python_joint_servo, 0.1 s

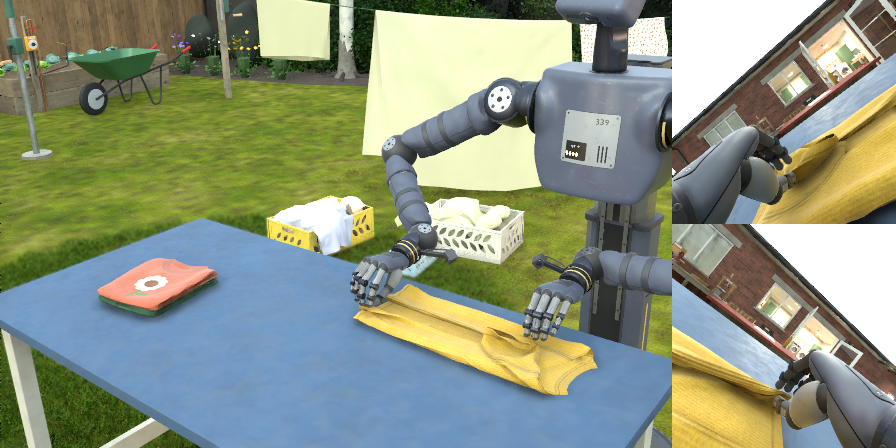R joints 20 63 -64 113 -46 -50 110, 523 -286 40, 65 0 -76, 76 0 65, 12, tips 14 36 123, 22 61 126, 4 66 127, -13 64 122, -29 67 110. L joints 41 31 -101 119 -42 -95 99, 440 60 46, 65 0 -76, -76 -1 -65, 11, tips 16 -36 123, 21 -63 126, 3 -62 125, -13 -64 122, -29 -68 110. Torso joints 707. Base. Camera 1638 676 785, -68 -64 -35, -68 74 -4
right.servo_j([0.344, 1.107, -1.120, 1.976, -0.803, -0.877, 1.913])
right.gripper.move(0.012)
right.move_thumb(0.014, 0.036, 0.123)
right.move_index(0.022, 0.061, 0.126)
right.move_middle(0.004, 0.066, 0.127)
right.move_ring(-0.013, 0.064, 0.122)
right.move_little(-0.029, 0.067, 0.110)
left.servo_j([0.710, 0.540, -1.770, 2.079, -0.739, -1.664, 1.727])
left.gripper.move(0.011)
left.move_thumb(0.016, -0.036, 0.123)
left.move_index(0.021, -0.063, 0.126)
left.move_middle(0.003, -0.062, 0.125)
left.move_ring(-0.013, -0.064, 0.122)
left.move_little(-0.029, -0.068, 0.110)
torso.move(0.707)
base.move(0.000, 0.000, 0.000)

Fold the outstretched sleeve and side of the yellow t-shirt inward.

right.servo_j([0.354, 1.117, -1.121, 1.995, -0.756, -0.874, 1.883])
right.gripper.move(0.043)
right.move_thumb(0.015, 0.018, 0.124)
right.move_index(0.021, 0.075, 0.125)
right.move_middle(0.004, 0.074, 0.126)
right.move_ring(-0.012, 0.071, 0.121)
right.move_little(-0.028, 0.073, 0.109)
left.servo_j([0.725, 0.541, -1.771, 2.100, -0.698, -1.673, 1.718])
left.gripper.move(0.041)
left.move_thumb(0.015, -0.018, 0.124)
left.move_index(0.021, -0.074, 0.125)
left.move_middle(0.004, -0.073, 0.125)
left.move_ring(-0.012, -0.071, 0.121)
left.move_little(-0.028, -0.074, 0.110)
base.move(0.000, 0.000, 0.001)
